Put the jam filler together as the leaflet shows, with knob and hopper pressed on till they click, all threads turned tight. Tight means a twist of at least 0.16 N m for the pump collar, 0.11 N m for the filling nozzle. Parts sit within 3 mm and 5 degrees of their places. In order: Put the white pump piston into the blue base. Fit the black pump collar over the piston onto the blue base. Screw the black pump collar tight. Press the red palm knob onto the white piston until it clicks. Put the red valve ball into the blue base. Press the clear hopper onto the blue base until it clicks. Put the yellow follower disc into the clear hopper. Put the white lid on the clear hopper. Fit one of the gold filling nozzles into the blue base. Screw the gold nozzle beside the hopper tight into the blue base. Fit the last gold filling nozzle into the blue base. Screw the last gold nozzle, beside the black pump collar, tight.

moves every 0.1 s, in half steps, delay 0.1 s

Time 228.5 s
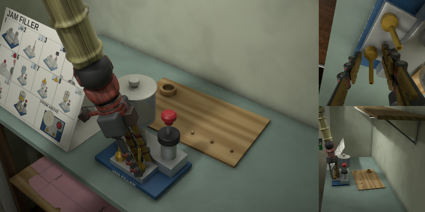C538 R487687431533594493522499598041e432523414

R497496496502448501500
R497498496502448501500
R497498496501448498500
R496498495501452498500
R497498496500462500500
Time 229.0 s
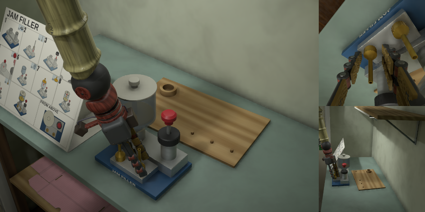C538 R487687431533594509476499597041e433523406

R497498496500472500500
R498498499500476500500
R500498496500478500500
R500498496500478500500
R499498497500478500500
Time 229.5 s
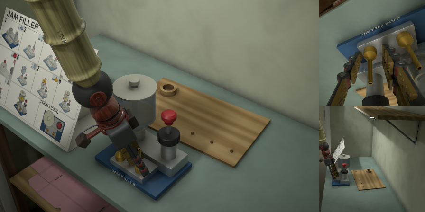C538 R487687431530594517453500588041e432524401

R498498499500478500500e506510489
R496498498500478500500e518504496
R493496496500462500500
R502496501501440498500
R496506498500424500500e542514477
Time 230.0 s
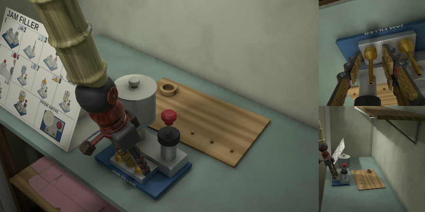C538 R487687431524594524430500571041e439523398

R496498498500414500500e530518468
R495496497500404500500e526524468
R491498495500396500500
R495496493500392500495
R498496495500400500500
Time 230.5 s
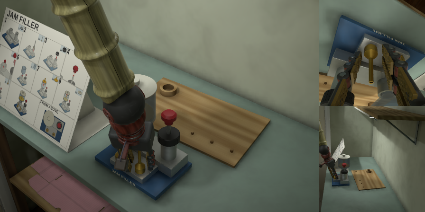C538 R487688431503594535400500509041e444526392

R498498499500404500500
R497498501498406499500
R497496501498412499500
R497496501500426500500
R498496499500444500500
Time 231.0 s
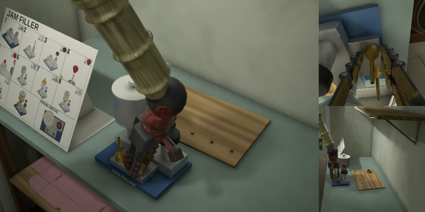C538 R487687431475594524430499429036e448534394

R496496498500470500500
R497496501501492498500
hold
Re496522498
hold
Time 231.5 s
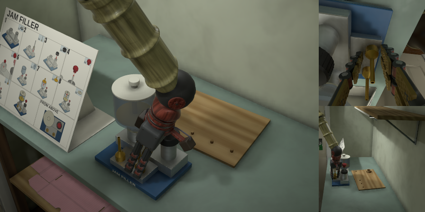C538 R487687431470594517451500413036e448537396

hold
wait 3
R496494498
hold
hold
hold
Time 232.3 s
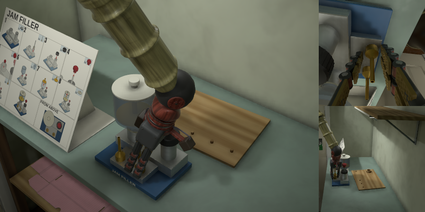C538 R487687431470594517450500413036e448536396

R498496499500500500483
hold
hold
hold
hold
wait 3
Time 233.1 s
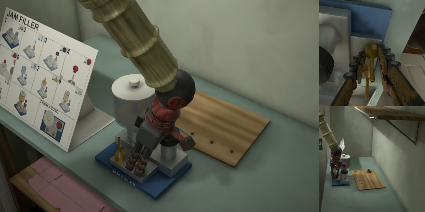C538 R487687431470594517450500413025e448536396

R498498499500500500493
hold
R498498499500506500500
R498498499500528500500
R498498499500552500500
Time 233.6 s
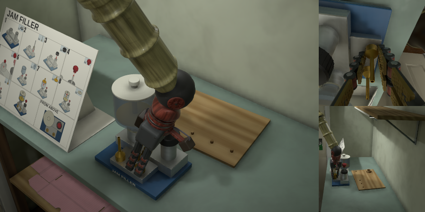C538 R487687431472594519443500418025e448536395

R498498499500574500500
R498498499500586500500
R496498498499592502500
R496498500496594503500
R496498500498594504500
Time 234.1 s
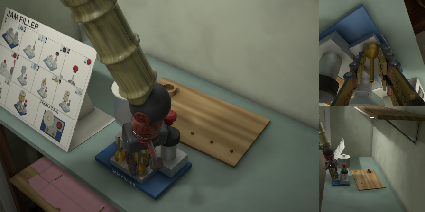C538 R487687431495594534402501482025e445528391

R496498500498592504500
R496496500498590504500
R494496499500586504500
R495498497501582503500
R495498497501582503500
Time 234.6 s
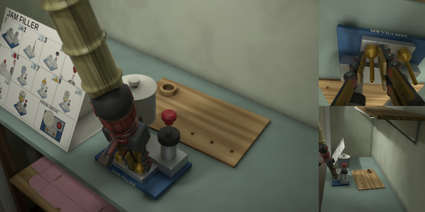C538 R488687431521594528420500560025e437524396

R493498496501580503500
R492498498499576502500
R490498497501576503500
R490498497502584501500
R490498497502586501500
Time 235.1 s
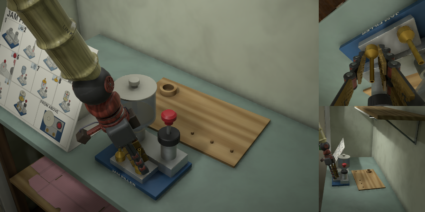C538 R488687431534594506482500598025e415533397

R490498497502574501500
R490498497503554504516
R490498497502528501500
R489498499502510501500
hold
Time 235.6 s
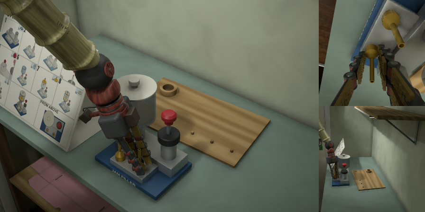C538 R488687431534594492524499597025e410538399

hold
hold
R504496500
hold
R502498496500492500500
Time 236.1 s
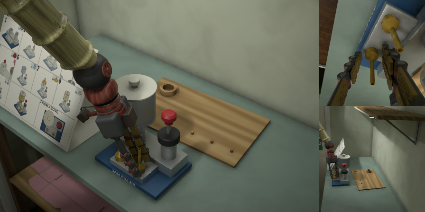C538 R486687431533594493524499597041e410538399

R499498497500472500500
R497496496500448500500
R497496496501426498500
R499496497503414499500
R502496496500414500500
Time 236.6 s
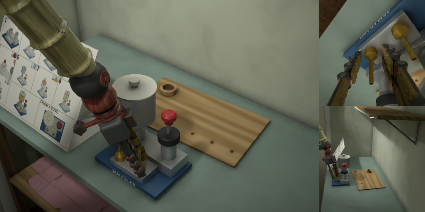C538 R486687431533594510472499596041e417531397

R504498497500416500500
R500500500500410500500
R494500499502396501500
R488498498502384501500
R483498493502378501500
